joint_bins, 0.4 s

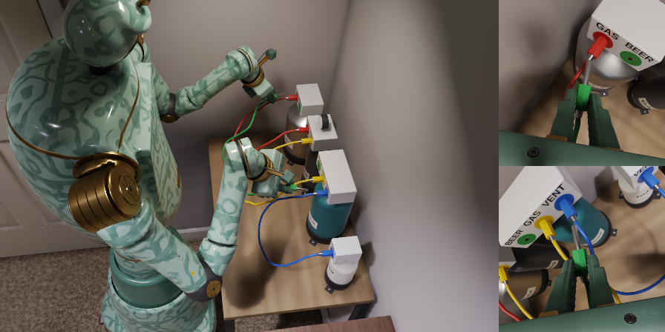R joints 28 14 -44 128 55 -132 -55, 428 -70 1058, 60 12 -79, -32 -87 -37, 15. L joints 13 9 -4 126 48 -138 -104, 442 296 1026, 47 21 -86, 37 -93 -2, 15. Torso joints 440. Base. Camera 231 -726 1998, 9 61 -79, 99 -13 1

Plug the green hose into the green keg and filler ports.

157 116 112 87 137 156 84 0 137 144 134 109 169 147 84 0 128 128 128 128
